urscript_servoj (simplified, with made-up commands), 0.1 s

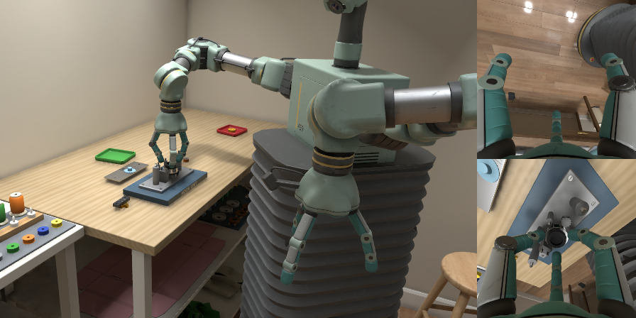R joints 102 53 -106 122 -117 97 69, 415 -247 88, 0 1 -100, -86 52 0, 42, tips 0 -29 146, 25 14 147, -25 15 146. L joints 15 112 -13 132 -100 93 -84, 280 428 175, 0 0 -100, 0 -100 0, 142, tips 0 82 147, 71 -41 147, -71 -41 147. Torso joints 304. Base. Camera 599 954 555, -29 -89 -35, -96 29 6
right: servoj([1.7738, 0.9258, -1.8475, 2.1235, -2.0361, 1.6848, 1.2113])
right: rq_move(180)
right: set_thumb([0.000, -0.029, 0.146])
right: set_index([0.025, 0.014, 0.147])
right: set_middle([-0.025, 0.015, 0.146])
left: servoj([0.2589, 1.9590, -0.2354, 2.2954, -1.7411, 1.6195, -1.4597])
left: rq_move(0)
left: set_thumb([0.000, 0.082, 0.147])
left: set_index([0.071, -0.041, 0.147])
left: set_middle([-0.071, -0.041, 0.147])
set_torso([0.304])
set_base([0.000, 0.000, 0.0000])

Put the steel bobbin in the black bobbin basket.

right: servoj([1.8369, 0.9388, -1.8385, 2.1248, -1.9941, 1.7328, 1.1189])
right: rq_move(200)
right: set_thumb([0.000, -0.023, 0.145])
right: set_index([0.017, 0.010, 0.145])
right: set_middle([-0.018, 0.011, 0.144])
set_base([0.000, 0.000, -0.0003])
